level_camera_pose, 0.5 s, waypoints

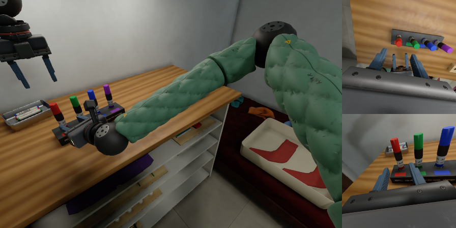R -332 345 412, -84 17 51, 52 0 85, 50. L -399 208 453, 0 100 0, 75 0 66, 60. Base. Camera 438, 0 59 80, 100 0 0
R417586353416517551552500585050 L400552363500600500575500566060 B500500500

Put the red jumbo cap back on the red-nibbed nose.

R418584352416518551552500585050 L400549363500600500575500566060
